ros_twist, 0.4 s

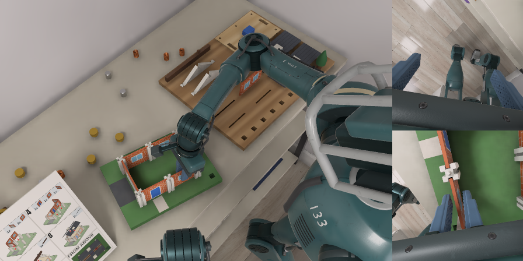R 427 -131 83, 13 11 -98, 65 -76 0, 18. L 349 187 261, 0 0 -100, 0 -100 0, 110. Base. Camera 295 368 1114, 10 -53 -84, -98 -18 0

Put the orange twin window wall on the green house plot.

right_twist: {linear: {x: -0.032, y: -0.089, z: 0.132}, angular: {x: 0.00, y: 0.00, z: 0.06}}
right_gripper: {position: 0.021}
left_twist: {linear: {x: 0.000, y: 0.000, z: 0.000}, angular: {x: 0.00, y: 0.00, z: 0.00}}
left_gripper: {position: 0.110}
cmd_vel: {linear: {x: 0.000, y: 0.000}, angular: {z: 0.000}}
